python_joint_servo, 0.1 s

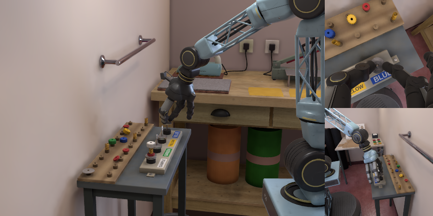R joints -2 -1 -40 124 -1 31 91, 499 -358 79, 34 -27 -90, -63 -78 0, 13, tips 0 -20 176, 30 100 173, 0 17 179, -30 101 174. Torso joints 274. Camera 495 1294 607, 2 -96 -28, -100 -2 0
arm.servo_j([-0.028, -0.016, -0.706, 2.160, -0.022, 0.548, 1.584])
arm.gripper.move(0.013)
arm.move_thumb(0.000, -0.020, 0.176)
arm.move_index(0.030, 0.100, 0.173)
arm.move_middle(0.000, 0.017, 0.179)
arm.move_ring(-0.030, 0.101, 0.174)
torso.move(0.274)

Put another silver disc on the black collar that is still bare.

arm.servo_j([-0.024, 0.003, -0.708, 2.182, 0.005, 0.509, 1.561])
arm.gripper.move(0.000)
arm.move_thumb(0.000, -0.014, 0.174)
arm.move_middle(0.000, 0.007, 0.176)
arm.move_ring(-0.030, 0.100, 0.174)
